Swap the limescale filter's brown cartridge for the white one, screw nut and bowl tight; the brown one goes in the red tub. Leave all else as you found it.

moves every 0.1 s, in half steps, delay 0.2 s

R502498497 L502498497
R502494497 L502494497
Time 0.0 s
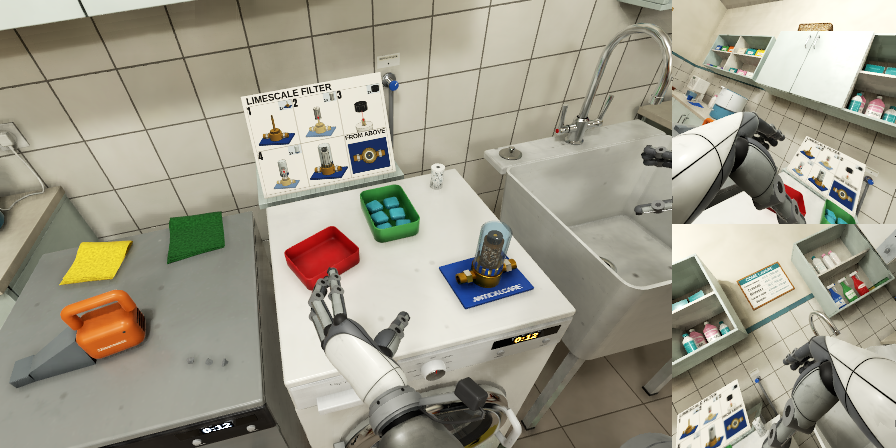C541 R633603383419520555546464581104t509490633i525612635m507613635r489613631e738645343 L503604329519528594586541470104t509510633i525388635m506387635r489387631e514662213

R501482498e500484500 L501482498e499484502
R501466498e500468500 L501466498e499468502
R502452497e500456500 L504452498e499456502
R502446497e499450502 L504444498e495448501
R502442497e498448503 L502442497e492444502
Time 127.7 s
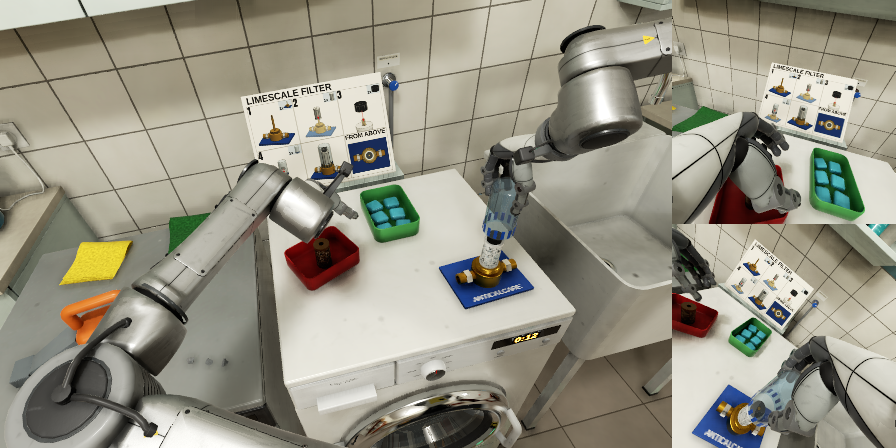C541 R568603379501600500478500598049t513517634i525580635m507584635r488577631e656527342 L493615398553573544564500424060t512487634i525411636m507411635r489411632e437578282

R503558499502500501500t500522496
R501562498t500522496
R502564497t500522496e482526519
R502558497t500522496e483524518
R502544497t500522496e485522514
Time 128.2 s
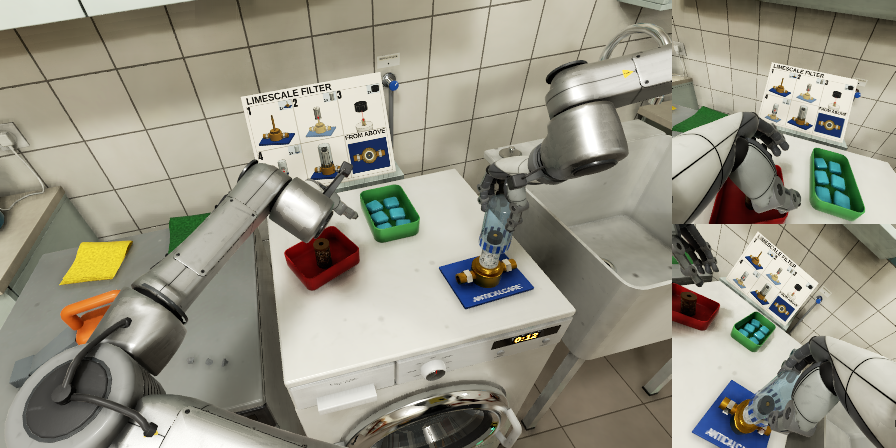C541 R568616379500600500478500598049t513517634i525580635m507584635r488577631e653533346 L493615398553573544564500424060t512487634i525411636m507411635r489411632e437578282

R504534498t500522496e488520512
R504526498t500522496e492516509
R502518497t500522496
R502508497t500522496
Rt500522496
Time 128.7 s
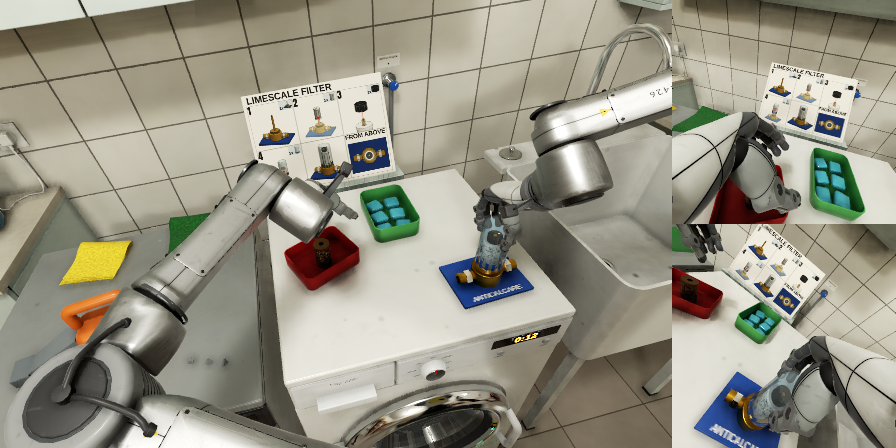C541 R568627379500600500478500598049t513517634i525580635m507584635r488577631e651537349 L493615398553573544564500424060t512487634i525411636m507411635r489411632e437578282

Rt500522496
Rt499522496
R504500500500520500500t499522496
R505502503500560500500t499522496m500492499
R505502503500594500500t499522496
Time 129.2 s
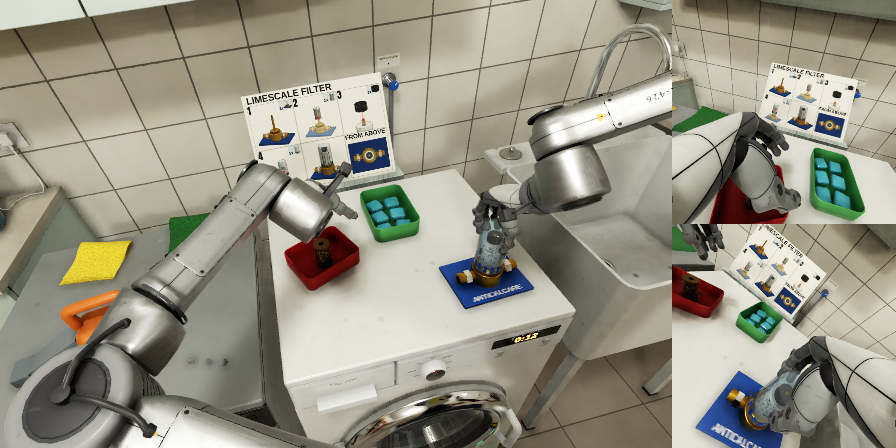C541 R567627379500600500482500598049t513517634i525580635m507584635r488577631e649536349 L493615398553573544564500424060t512487634i525411636m507411635r489411632e437578282

R505502503501608498500t499523496r501498500e395506496
R506502501499610497500t499523496
R507502500499610497500t499523496
R507502500500610500500t499523496r500497499
R508502498500610500500t499523496
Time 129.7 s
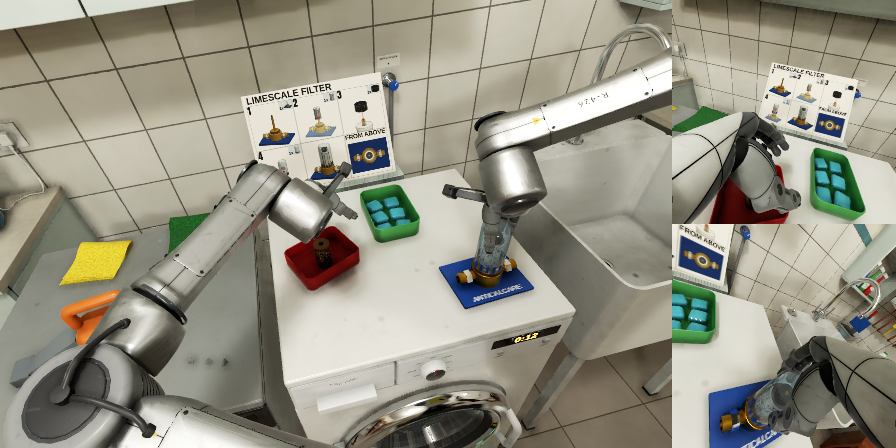C541 R568628380500600500567500574049t513516634i526580635m507584636r489577631e627539348 L493615398553573544564500424060t512487634i525411636m507411635r489411632e437578282

R508502498500610500500t500523496
R508502495498610499500t500523496r500498500e452548507
R506502494498610499500t500523496e462544505
R506502494500610500500t500523496e480550514
R504502493500610500500t500523496
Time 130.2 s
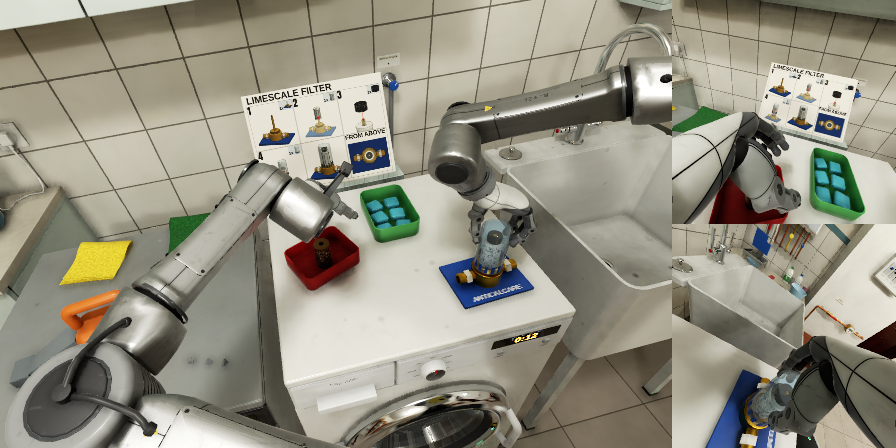C541 R569628380500600500600500495049t513516634i526580635m507584636r489577631e617548350 L493615399553573544564500424060t512487634i525411636m507411635r489411632e437578282

R504502493500610500500t500523496r500497499
R502502492499610502500t500523496
R502502492499610502500t500522496
R501502494499610502500t500522496e569520520
R500502493499610502500t500523496r501498500
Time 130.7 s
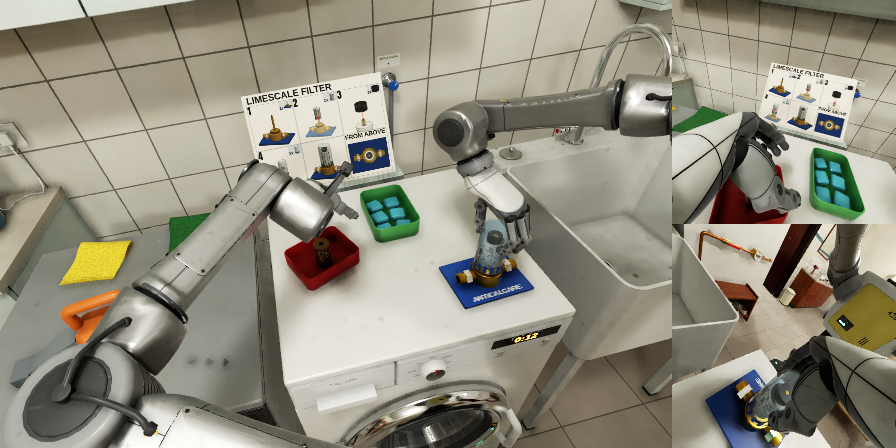C541 R570628379501600500542500409049t513516634i526580635m507584636r489577631e624560356 L494615398553573544564500424060t512487634i525411636m507411635r489411632e437578282

R499502495501610503500t500522496
R499502495501610503500t500523496
R498502496500610504500t500523496
R498502496500610504500t500523496m499492498
R497502498500590504500t500513498i499493499m499495499r500499500
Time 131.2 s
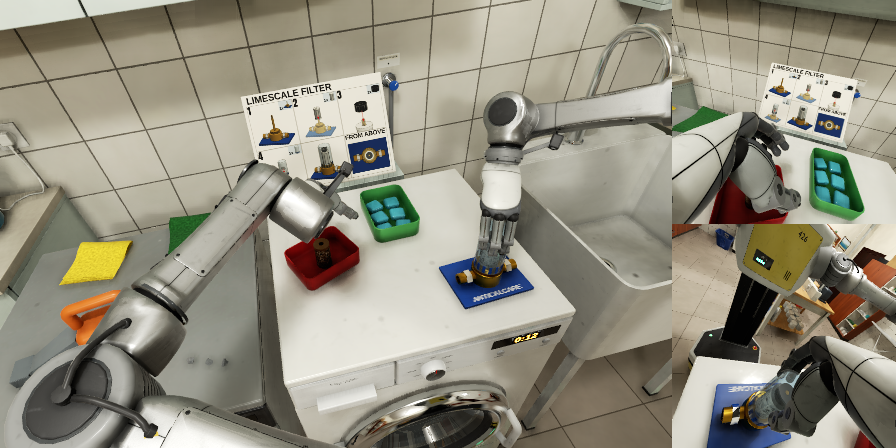C541 R570628378501600500448501414049t513516634i526580635m507584636r489577631e648557357 L494615398553573544564500423060t512487634i525411636m507411635r489411632e437578282

R498502499501550503500t500501500i500499500m500499500r500499500
R500502500499518502500t500499500i500501500m500501500r500501500
hold
Ri500501500m500502500r500502500
Rt500500499i500501500r500502500
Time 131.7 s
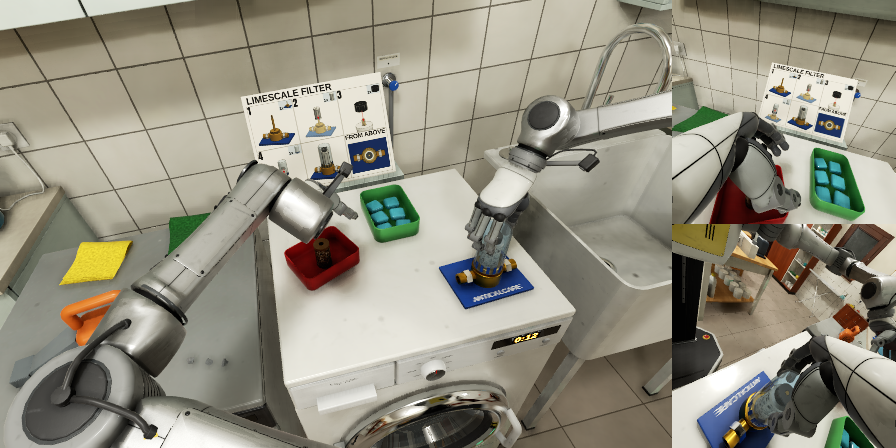C541 R569628378500600500418500443053t513514634i526581635m507585636r489578631e659553355 L493615398553573544564500424060t512487634i525411636m507411635r489411632e437578282

Rt499496500i500505500m500504500r500505500
Rt499495500i499510500m500505500r500510500
R501498498t499497500r500511500
Rt500501500i499504500
hold
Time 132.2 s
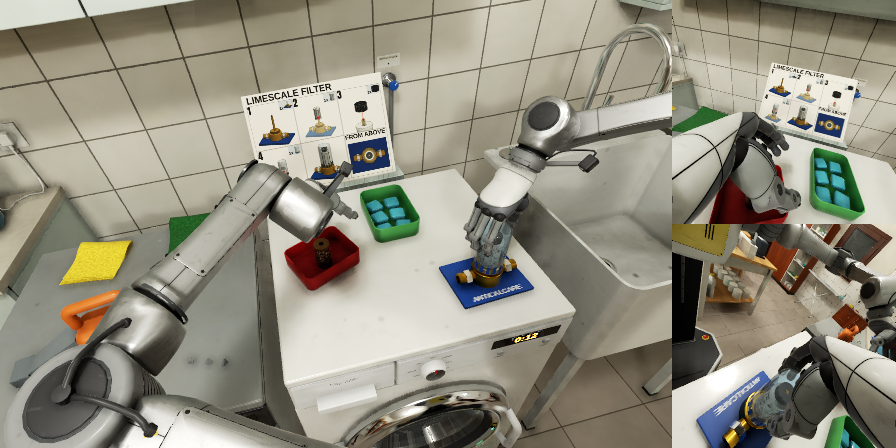C541 R569628378500600500418500443064t512510634i525591635m507590636r489587631e659553355 L493615398553573544564500424060t512487634i525411636m507411635r489411632e437578282

R504498498502498501500i500499500
R504498498502468501500i500499500
R504498500500426500500
R502498501500400500500
R502498501501392498500
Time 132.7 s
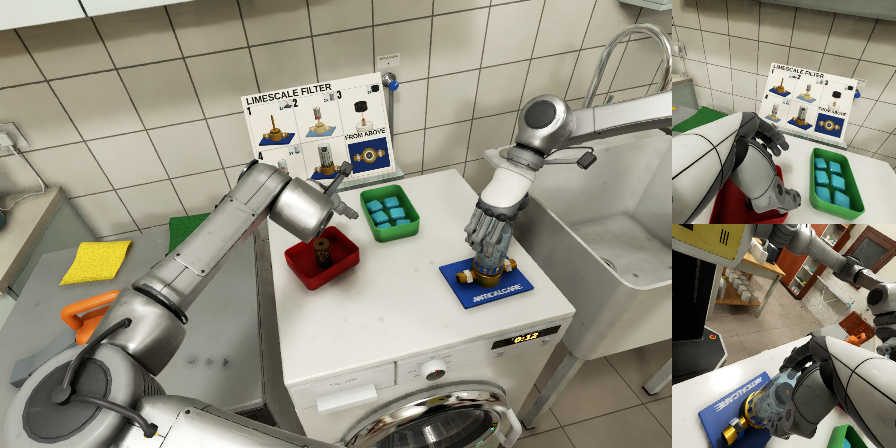C541 R570628378499600500434500425063t512512634i525590635m507590636r489591631e654557357 L494615398552573544564500424060t512487634i525411636m507411635r489411632e437578282

R503498499501390498500
R503496499499390497500
R502496501499390497500e387510487
R500498500502390497500
R498498499502390497500
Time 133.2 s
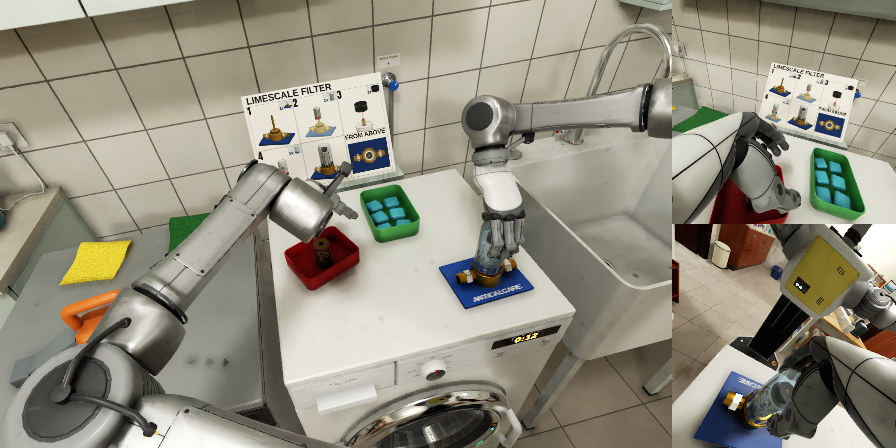C541 R570628379498600499525500403063t512512634i525590635m507590636r489591631e629562357 L493615398553573544564500424060t512487634i525411636m507411635r489411632e437578282

R500496500502390497500e429464470
R500496500501390498500e444446465
R500494500501390498500
R499496497501390498500
R499496497501390498500
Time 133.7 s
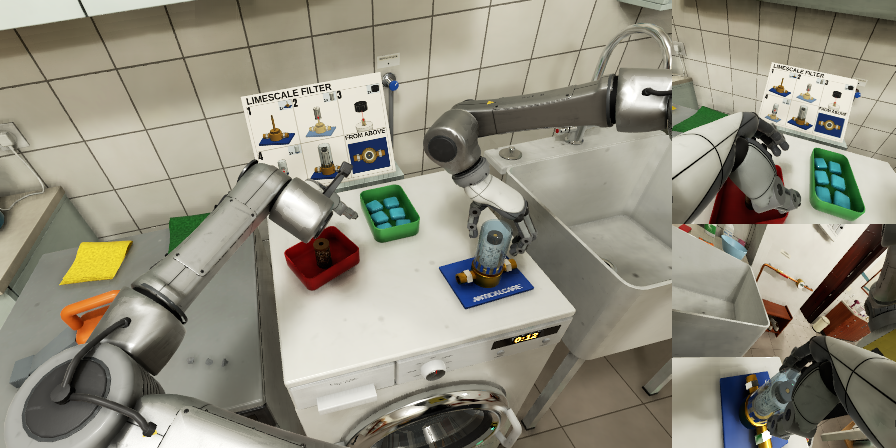C541 R569628380499600499595500467063t512512634i525590635m507590636r489591631e615551350 L493615398553573544564500423060t512487634i525411636m507411635r489411632e437578282

R499496497503390499500e515442479
R499496497503390499500
R498494496500390500500e548460493
R498496496500390500500
R499496497502390501500
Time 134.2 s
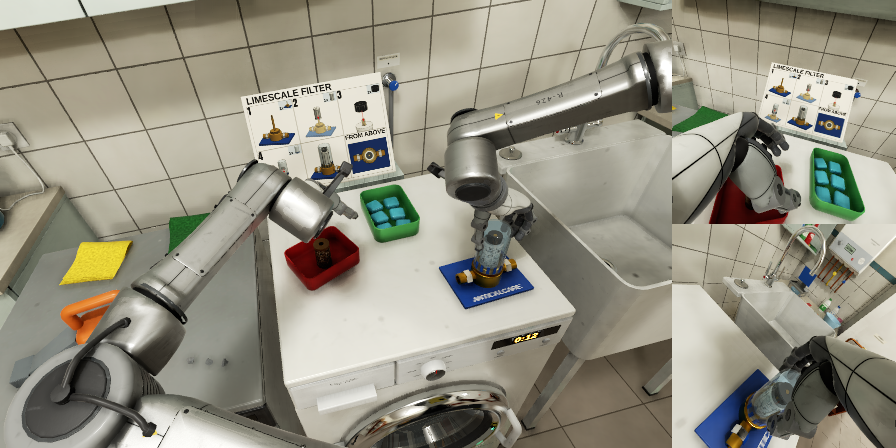C541 R568628380501600499579500561063t512512634i525590635m507591636r489591631e622538346 L493615398553573544564500423060t512487634i525411636m507411635r489411632e437578282

R501496494502392501500t500501500i500499500m500499500r499499500
R501496494499392502500t501504500i500496500m500496500r499496500
R501496494499392502500t501505500i500495500m500495500r500495500
R503496495501422503500t501505500i500495500m500495500r500495500
R505498496501464503500t500499500i500495500m500495500r500495500
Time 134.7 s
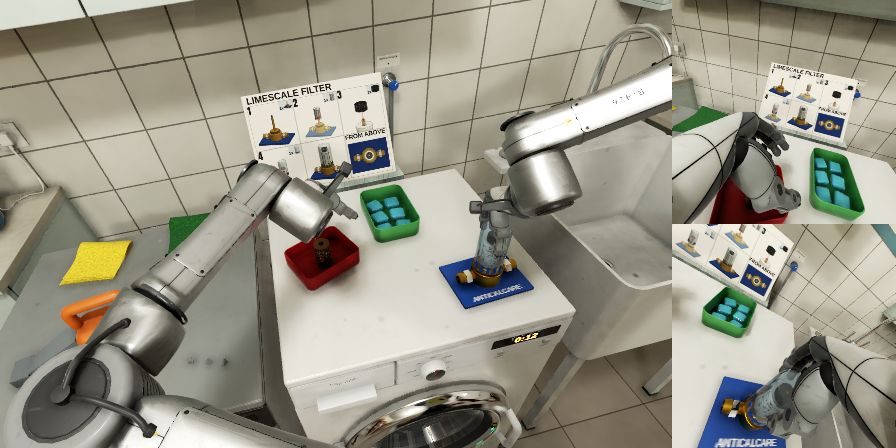C541 R567628379501600500493500600057t513514634i525587635m507587636r488588631e645534347 L493615398553573544564500423060t512487634i525411636m507411635r489411632e437578282

Rt500499500i500495500m500495500r500495500
Ri500495500m500499500r500495500
Rt500503500i500499500m500499499r500495500
R502498497t501512499i499496499m500497499
Rt501520498i499492499m500494499
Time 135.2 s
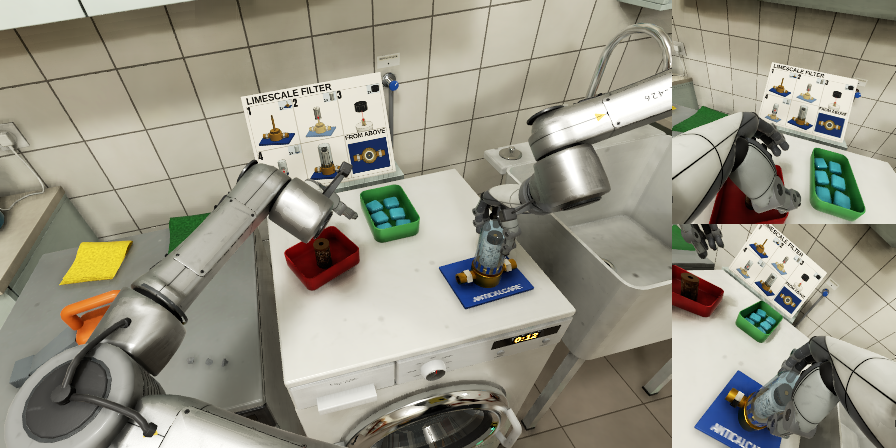C541 R568628379500600500478500598054t512513634i525582636m507585636r489580631e650535348 L493615398553573544564500424060t512487634i525411636m507411635r489411632e437578282

R503498499500530500500t502523497i499489498m500492499e463492496
R502498501500574500500t501521497i499489498m500492498
R501498503501602498500t501522496i499487498m499490498r500498500
R503500502501608498500t501522496
R503498502501610498500t501522496
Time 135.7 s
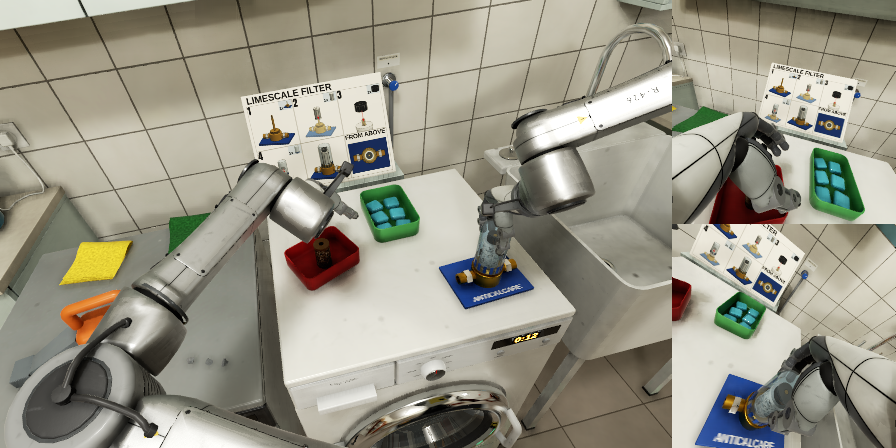C541 R568628379500600500521500598051t513516634i525581635m507584636r489578631e638534347 L493615398553573544564500424060t512487634i525411636m507411635r489411632e437578282

R506498501501610498500t501523496e414534500
R504500500501610498500t501523496
R505498499501608498500t501523496
R505500499500610500500t501523496
R506500497500610500500t501522496
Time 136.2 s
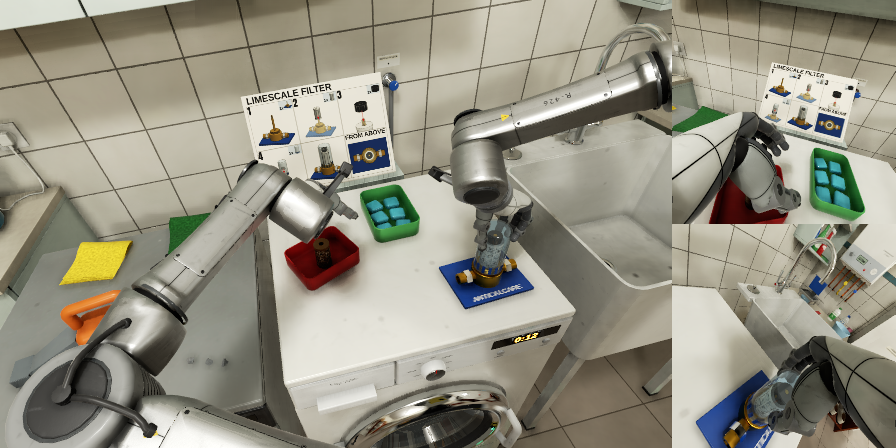C541 R569628380500600500593500537050t513516634i526581636m506584636r489577632e619542347 L493615398553573544564500424060t512487634i525411636m507411635r489411632e437578282

R506500497500608500500t501522496
R506500497500608500500t501522496m501490498e492558521
R505500496499610502500t501522496
R506500494499610502500t501522496
R504500493499608502500t501522496
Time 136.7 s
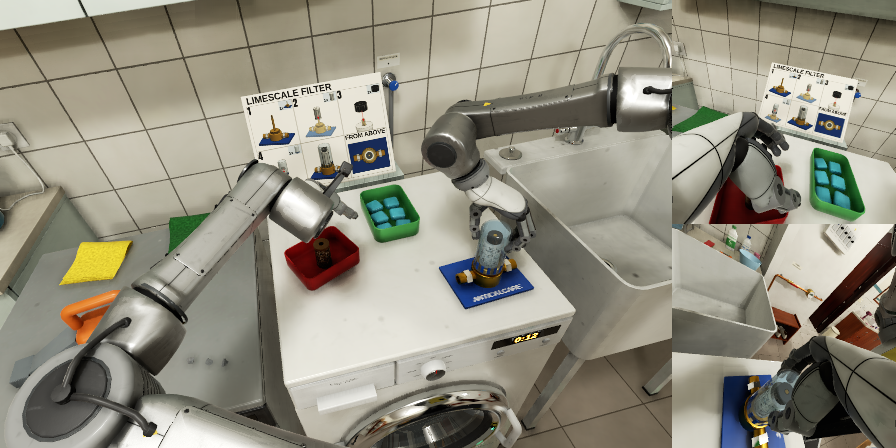C541 R569628380500600500582500443050t513516634i526581636m507584636r489577631e617556353 L493615398553573544564500424060t512487634i525411636m507411635r489411632e437578282

R503500495499608502500t501522496
R503500495499610502500t501522496i497487497e572514519
R501500494501610503500t501522496
R501500494501610503500t501522496
R501500494501610503500t501522496
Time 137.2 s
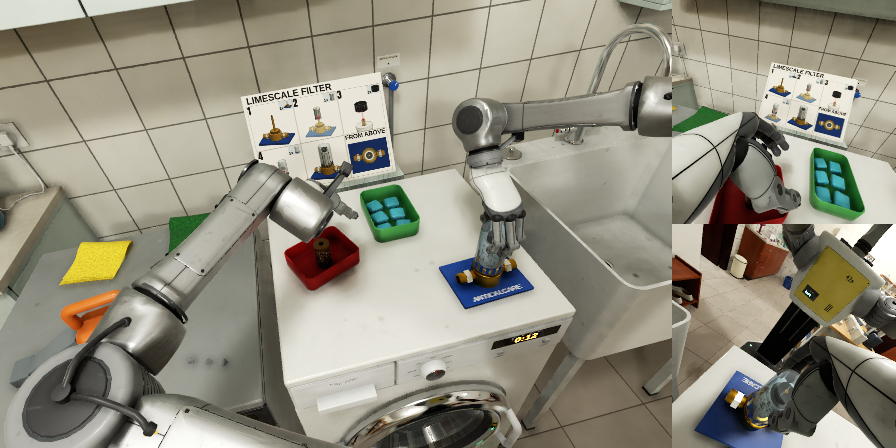C541 R570628379501600500498500400050t513516634i526581635m507584636r489576631e634560358 L493615398553573544564500423060t512487634i525411636m507411635r489411632e437578282

R499500495499608502500t501523496i498488498m500491498
R498498496501606503500t501521497i498489498m500492498
R499498497500576504500t500510499i499495499m500497499
R502498497500536504500t500501500i500501500m500501500
R501498498501510503500t500500499r500501500
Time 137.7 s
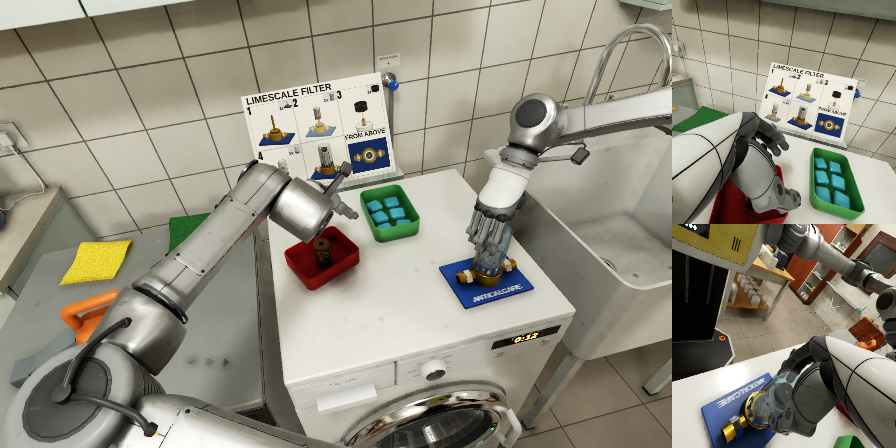C541 R569628378501600500421500439051t513515634i525581635m507584636r489576631e658554356 L494615398553573544564500423060t512487634i525411636m507411635r489411632e437578282

Rt500499500i500501500m500501500
Ri500501500m500501500r500502500
Rt500499500i500502500m500502500r500503500
Rt499496500i500507500m500506500r500507500
Ri499507500m500505500r500510500
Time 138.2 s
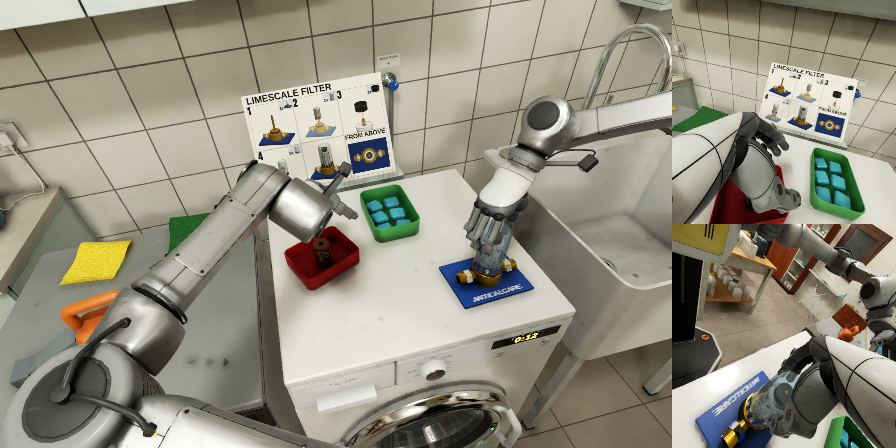C541 R569628378500600500418500443056t512513634i526583635m507586636r489578632e659553355 L493615398553573544564500424060t512487634i525411636m507411635r489411632e437578282

Rt500498500r500510500
Rt500501500
Rt500502500
R504500498500496500500
R504500498500460500500e462516510
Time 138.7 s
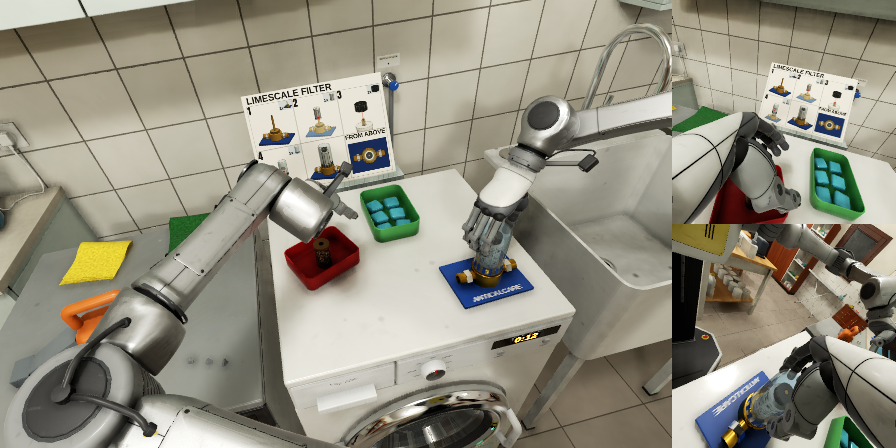C541 R569628378500600500418500443064t512510634i525590635m507590636r488590632e659553355 L493615398553573544564500424060t512487634i525411636m507411635r489411632e437578282

R505500499500420500500
R503498499500396500500
R502498501501390498500
R503498499501390498500
R503498499501390498500
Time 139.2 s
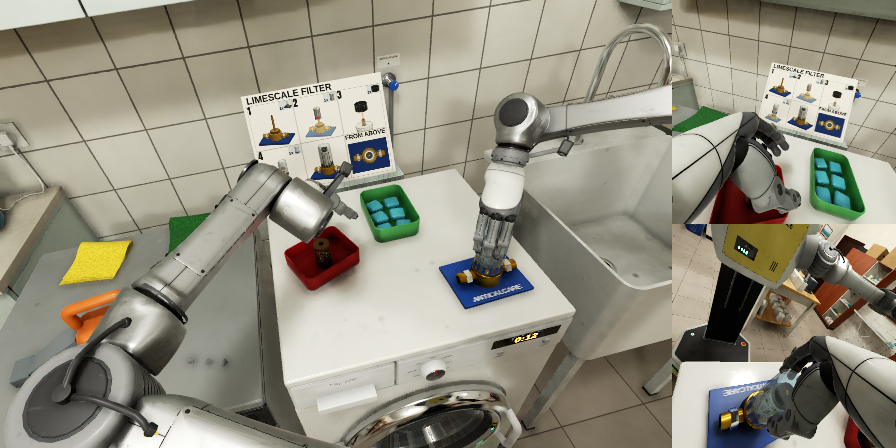C541 R569629378499600500471500404063t512511634i525590635m507590636r488590632e643559358 L493615399553573544564500424060t512487634i525411636m507411635r489411632e437578282

R503498499501390498500e393504485
R503496499502390497500
R503496499502390497500
R500498500502390497500
R500498500502390497500
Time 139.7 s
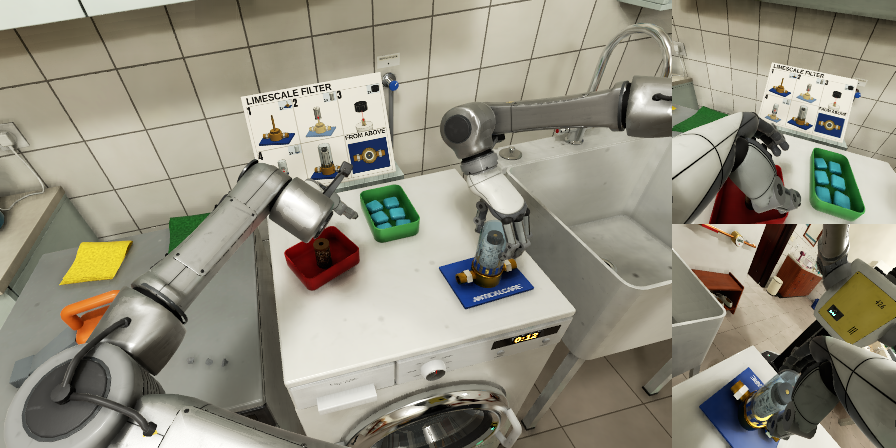C541 R570629379498600499564501423063t512511634i525590635m507590636r488590632e621559355 L493615398553573544564500424060t512487634i525411636m507411635r489411632e437578282

R500496500501390498500
R500496500501390498500e488448477
R500496500501390498500
R499496497501390498500
R499496497502390501500
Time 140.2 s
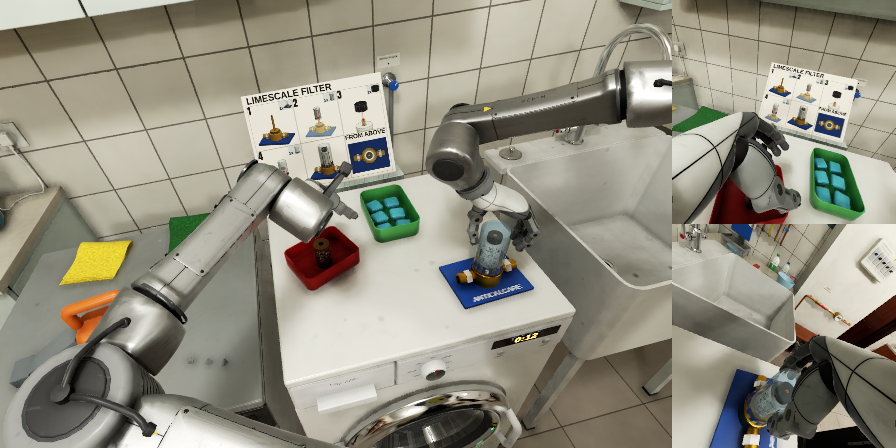C541 R569629380500600499599500510063t512511634i525590635m507590636r488590632e617546349 L493615398553573544564500423060t512487634i525411636m507411635r489411632e437578282

R498496499502390501500e547454488
R499496497500392500500
R499496495500392500500
R500496496502390501500t500502500i500499500m500498500r500499500
R500498496501390503500t501505500i500495500m500495500r500495500e595492505
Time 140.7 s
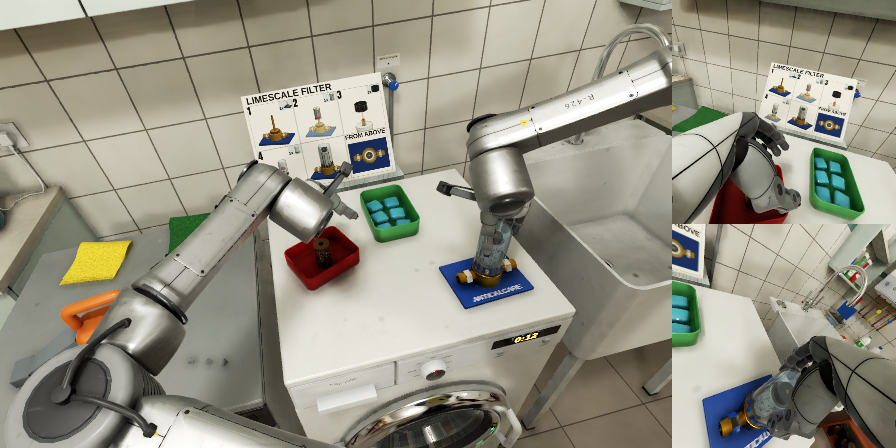C541 R568629380501600499547500589063t512511634i525590635m507590636r488590632e631536347 L493615398553573544564500423060t512487634i525411636m507411635r489411632e437578282

R501498494501396503500t501505500m500495500
R503498495501430503500t501505500i500495500m500495500r500495500
Rt500499500i500495500m500494500r500495500
R501498498500494500500i500495500r500495500
Ri500495500m500500499r500495500
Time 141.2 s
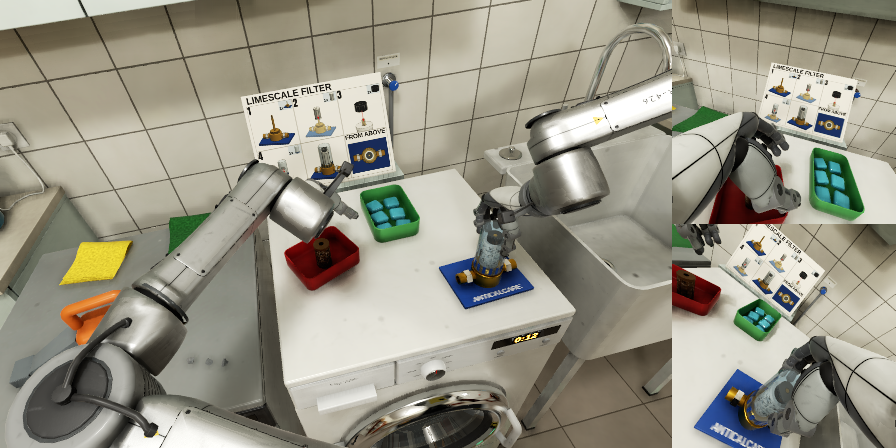C541 R568629379500600501478500598054t513514634i525584635m507585636r489584632e649535348 L494615398553573544564500424060t512487634i525411636m507411635r489411632e437578282

Rt501509500i500498500m500498499r500496500
R504498498499506502500t501518498i500495499m500496499
R503498499499540502500t502525496i499490498m500493499
R502498501500580500500t502522496
R501498503501604498500t502523496i499488498m499490498r500498500
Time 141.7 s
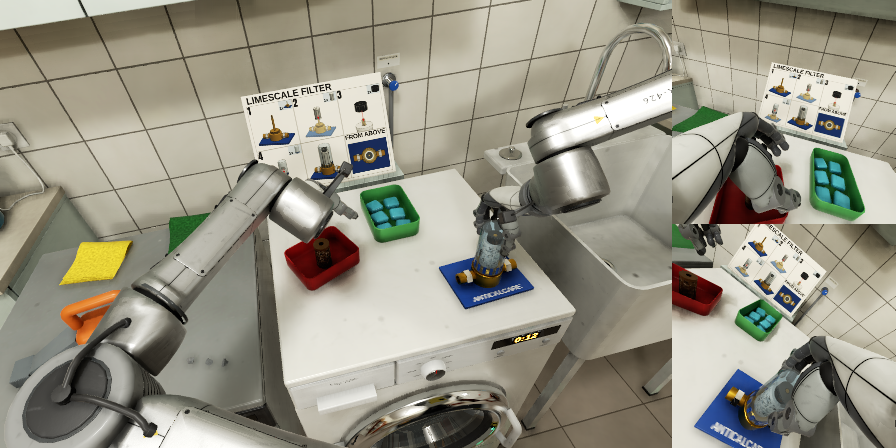C541 R568629379500600500488500599051t513516634i525582635m507584636r489578632e647535348 L494615398553573544564500424060t512487634i525411636m507411635r489411632e437578282

R503498502501610498500t502523496e398512496
R505498503501610498500t502523496i499488498
R506498501501608498500t502523496m500491498
R506498501501608498500t502523496
R507498500500610500500t502523496
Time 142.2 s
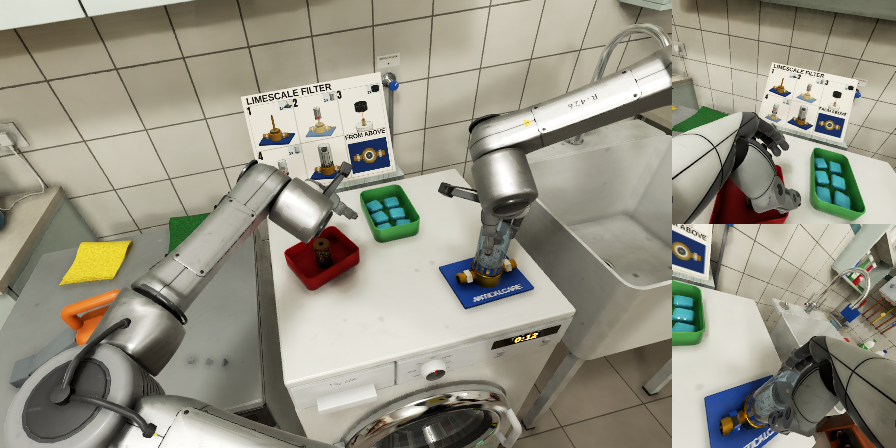C541 R568629380500600500574500567050t513516634i525581635m506583636r489577632e624539347 L493615398553573544564500424060t512487634i525411636m507411635r489411632e437578282

R507498500500610500500t502523496
R507500500500610500500t502523496
R506500497500610500500t502523496e473546510
R506498497500610500500t502523496
R506498497500608500500t502523496e506544517
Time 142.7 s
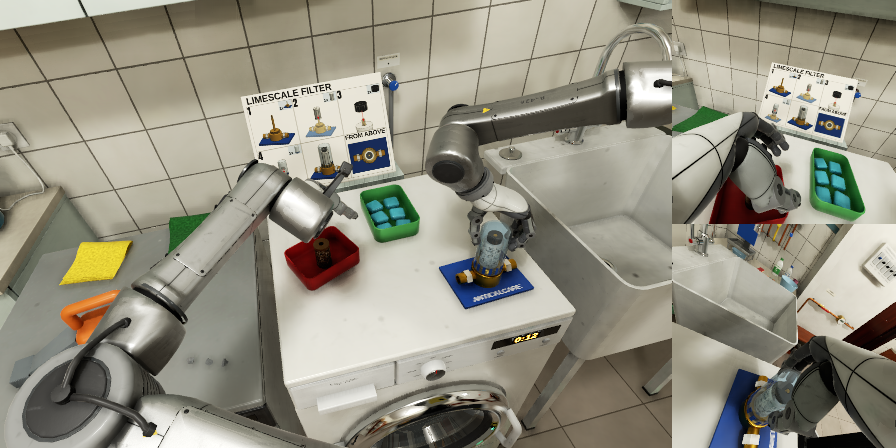C541 R569629380500600499597500475050t513516634i525581635m507583635r489577632e616551351 L493615398553573544564500424060t512487634i525411636m507411635r489411632e437578282

R506498497500608500500t501523496
R506498494500610500500t501523496
R506500494499610502500t501523496
R503500495499610502500t501523496
R503498495499610502500t501523496
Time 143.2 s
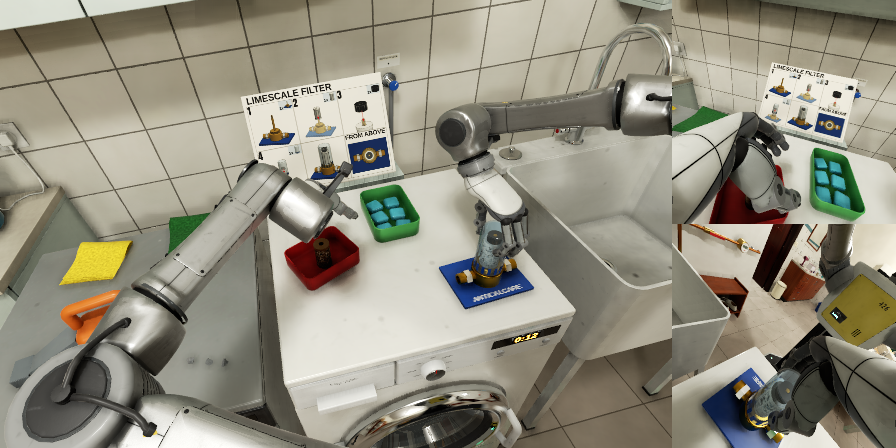C541 R570629379500600500533500406050t513516634i525581635m506583636r489577632e625559356 L493615398553573544564500424060t512487634i525411636m507411635r489411632e437578282

R503498495501610503500t501523496
R501500494501610503500t501523496
R501498494501610503500t501523496
R500498496500606504500t501523496
R502498497500572504500t501523495
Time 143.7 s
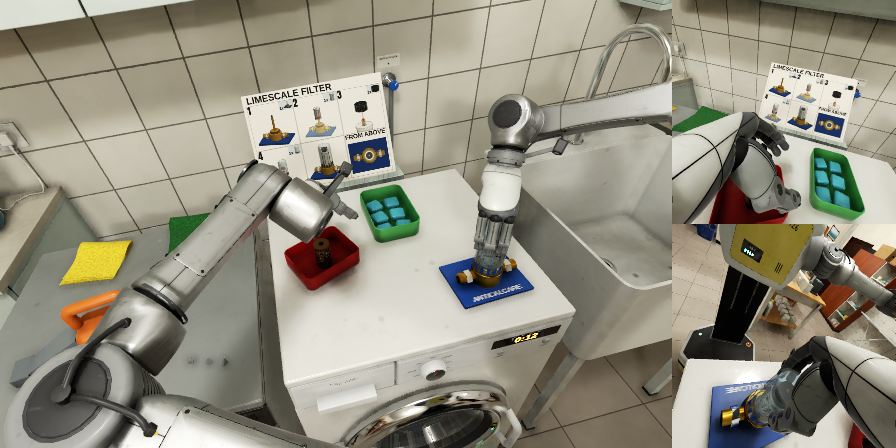C541 R569629378501600501441501420050t513516634i526581635m507583635r489577632e650555357 L493615398553573544564500423060t512487634i525411636m507411635r489411632e437578282

R501498498500532504500t502523495
Rt502524496i497491498r500496499
R499498502t502524496
Rt501519498i498493499m499492499r500497499
Rt500507500i499497500m500497500r500499500
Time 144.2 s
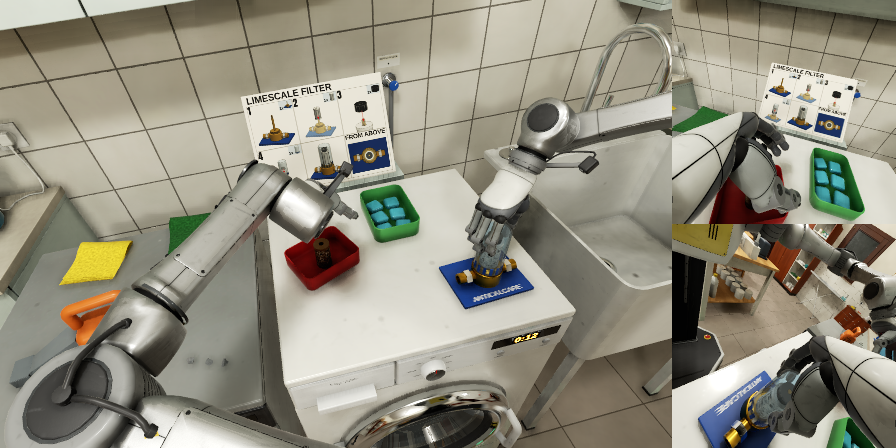C541 R569629378500600500419500441050t513515634i526579635m507584636r488577632e659553355 L493615398553573544564500424060t512487634i525411636m507411635r489411632e437578282

R499498502500502500500t500499500i500501500m500501500r500501500
Rr500502500
Ri500501500r500502500
R503498499t500500499m500501500r500502500
R504496498502500501500t500499500i500501500m500502500r500503500
R504476498t499495500i499506500m500506500r500507500
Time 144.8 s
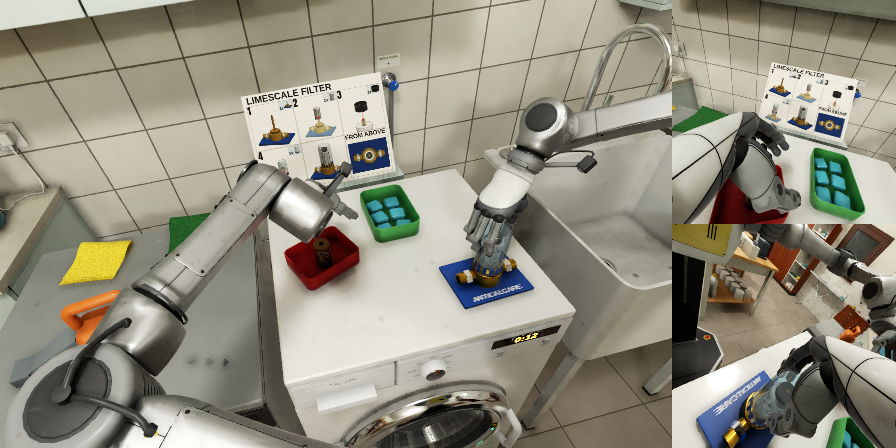C541 R569629378500600500419500442054t512513634i527582635m507586636r488579632e658553355 L493615398553573544564500424060t512487634i525411636m507411635r489411632e437578282

R504452498500502500500t499493500i499513499m500508499r500512500e496472491
R508422495503498499500t499492500i498515500m499510500r500516500
R515406490510492499500t499492500i499513500m499510500r500515500
R538412478526472499500t498491500i499510500m499511500r500513500
R564430466544454500500t498490500i500509500m500511500r500511500
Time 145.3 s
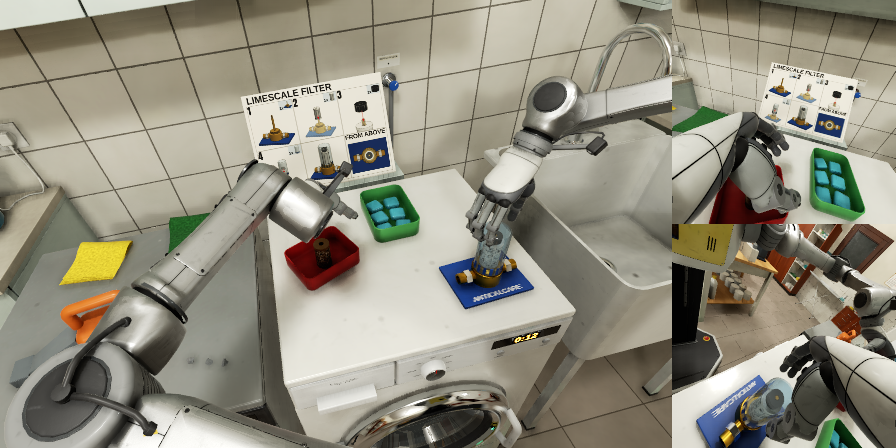C541 R570615378500600503420502440077t511504634i525598635m507597636r488596632e660543351 L493615398553573544564500424060t512487634i525411636m507411635r489411632e437578282

R584444459554444504500t499492500i500508500m500509500r500509500
R592454459555444509500m500505500
R591462461552448514500
R586466465549452520500
R571472470537460520500
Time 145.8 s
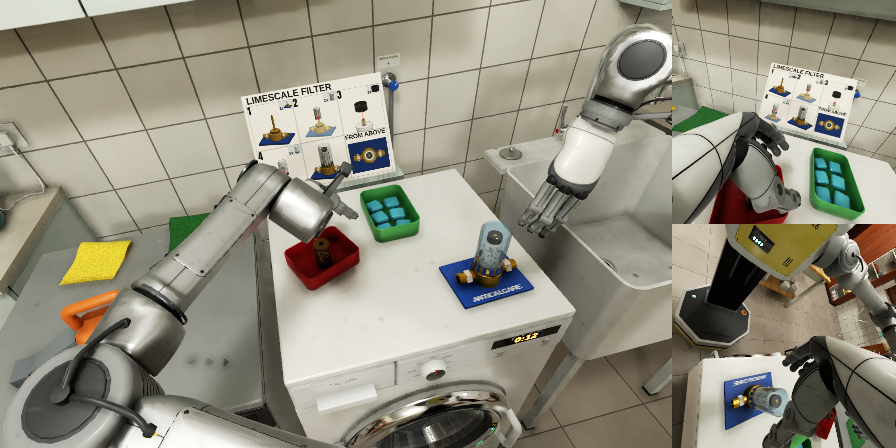C541 R587602371486590540448528419099t509493634i525609635m507609636r488609632e677532340 L493615398553573544564500423060t512487634i525411636m507411635r489411632e437578282

R555480477525472517500e580522455
R532490489513484510500
R512496495
hold
hold
